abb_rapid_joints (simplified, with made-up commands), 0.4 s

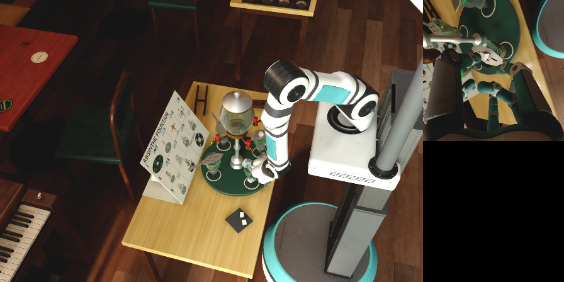R joints -43 48 139 -100 33 49, 356 91 187, 36 -40 -84, -2 90 -44, 42, tips 0 -49 147, 19 -6 146, -10 -15 113, -12 16 146, -46 -15 147. Torso joints 893. Base. Camera 204 1054 1609, 21 -59 -78, -96 -27 -5
MoveAbsJ [-42.7,48.4,138.6,-100.4,33.1,49.2], v10, fine, tool0;
g_MoveTo 42.2;
Set_thumb [0.0,-48.9,146.6];
Set_index [19.4,-6.2,146.4];
Set_middle [-10.5,-14.5,113.1];
Set_ring [-12.3,16.3,146.2];
Set_little [-46.5,-15.3,146.8];
Set_torso [893.3];
Set_base [0.0,0.0,0.0];

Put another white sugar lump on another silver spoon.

MoveAbsJ [-51.0,56.1,120.3,-62.0,33.8,31.3], v400, fine, tool0;
Set_thumb [0.0,-48.8,146.6];
Set_index [19.9,-6.3,146.4];
Set_middle [-10.6,-14.6,112.9];
Set_ring [-12.7,16.6,146.2];
Set_little [-46.2,-15.2,146.8];
Set_base [0.0,-0.1,0.0];
